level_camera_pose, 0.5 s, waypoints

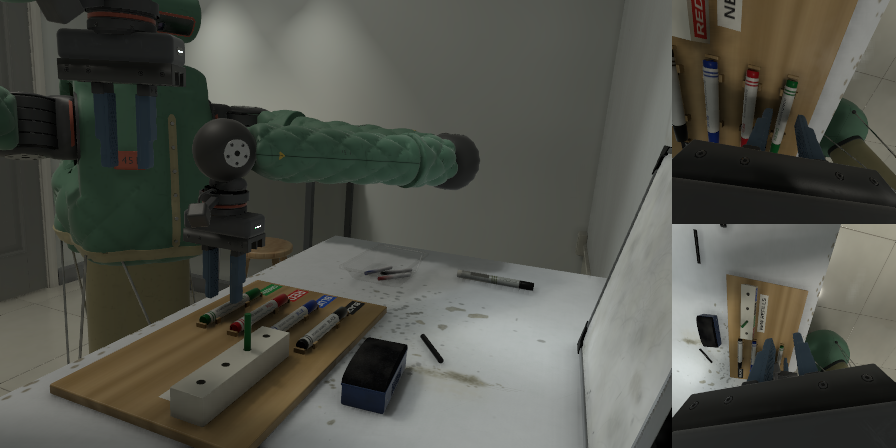R -214 58 538, 0 100 0, -100 0 1, 26. L -152 270 723, 0 100 0, -92 0 40, 32. Base. Camera 320, 1 22 98, 100 -5 0
R446514385500600500400500501026 L462568431500600500408500540032 B500500500

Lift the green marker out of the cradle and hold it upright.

L462573431501600500409501541025
